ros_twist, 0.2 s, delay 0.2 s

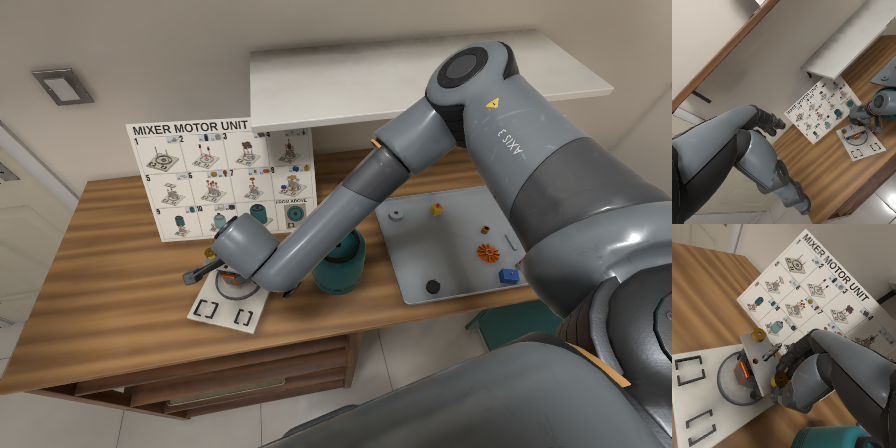R 488 43 1025, 0 0 -100, 100 8 0, 21, tips 17 26 123, 25 65 125, 6 63 124, -13 40 67. L 390 326 1486, 0 1 -100, -94 35 0, 96, tips 17 13 122, 29 -106 123, 6 -107 125, -18 -107 121. Base. Head -20 54. Camera 119 -26 1585, 56 -20 -80, -34 -94 0

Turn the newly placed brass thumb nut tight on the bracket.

right_twist: {linear: {x: 0.002, y: -0.003, z: 0.001}, angular: {x: 0.01, y: -0.03, z: -2.07}}
right_gripper: {position: 0.002}
right_thumb: {thumb_x: 0.000, thumb_y: 0.018, thumb_z: -0.002}
right_index: {index_x: -0.003, index_y: -0.009, index_z: -0.004}
right_middle: {middle_x: 0.000, middle_y: -0.010, middle_z: -0.004}
right_ring: {ring_x: 0.000, ring_y: 0.000, ring_z: 0.000}
left_twist: {linear: {x: 0.000, y: 0.000, z: 0.000}, angular: {x: 0.00, y: 0.00, z: 0.00}}
left_gripper: {position: 0.096}
left_thumb: {thumb_x: 0.000, thumb_y: 0.000, thumb_z: 0.000}
left_index: {index_x: 0.000, index_y: 0.000, index_z: 0.000}
left_middle: {middle_x: 0.000, middle_y: 0.000, middle_z: 0.000}
left_ring: {ring_x: 0.000, ring_y: 0.000, ring_z: 0.000}
cmd_vel: {linear: {x: 0.000, y: 0.000}, angular: {z: 0.00}}
head: {pan: 0.00, tilt: 0.00}
